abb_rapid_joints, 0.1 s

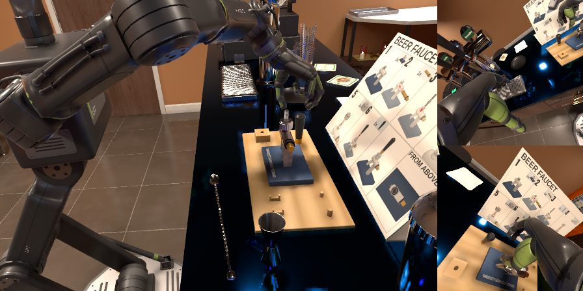R joints 121 24 -117 89 82 -68 79, 586 -108 1096, 0 0 -100, 98 -21 0, 42, tips 15 18 124, 23 76 125, 6 75 125, -10 41 65, -21 39 58. L joints 118 67 -58 127 101 -110 61, 322 262 1250, 0 0 -100, -100 0 0, 96, tips 15 12 123, 21 -106 124, 4 -106 125, -13 -107 122, -28 -104 102. Torso joints 439. Base. Camera 329 -750 1406, 8 85 -53, 99 -14 -8
T_ROB_R: MoveAbsJ [120.6,23.5,-117.0,88.8,81.7,-67.7,78.9], vmax, fine, tool0;
T_ROB_R: g_MoveTo 42.5;
T_ROB_R: Set_thumb [14.6,18.2,124.1];
T_ROB_R: Set_index [23.4,75.9,125.4];
T_ROB_R: Set_middle [5.9,75.4,125.3];
T_ROB_R: Set_ring [-10.0,41.2,64.8];
T_ROB_R: Set_little [-21.4,38.9,58.0];
T_ROB_L: MoveAbsJ [117.6,67.1,-58.4,126.9,101.3,-110.3,61.0], vmax, fine, tool0;
T_ROB_L: g_MoveTo 96.0;
T_ROB_L: Set_thumb [15.0,12.0,123.1];
T_ROB_L: Set_index [21.1,-105.7,124.2];
T_ROB_L: Set_middle [4.0,-106.2,125.3];
T_ROB_L: Set_ring [-12.6,-106.9,121.5];
T_ROB_L: Set_little [-28.2,-104.4,102.2];
Set_torso [439.1];
Set_base [0.0,0.0,0.0];

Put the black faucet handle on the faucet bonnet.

T_ROB_R: MoveAbsJ [115.6,26.7,-114.1,86.2,84.0,-55.1,54.4], vmax, fine, tool0;
T_ROB_R: g_MoveTo 42.0;
T_ROB_R: Set_thumb [14.5,18.1,124.1];
T_ROB_R: Set_index [23.4,75.6,125.8];
T_ROB_R: Set_middle [5.8,75.9,125.3];
T_ROB_R: Set_ring [-10.0,40.2,65.8];
T_ROB_R: Set_little [-20.8,39.0,59.3];
T_ROB_L: MoveAbsJ [117.5,67.1,-58.4,127.0,101.3,-110.3,61.0], vmax, fine, tool0;
Set_base [-0.2,0.0,0.0];
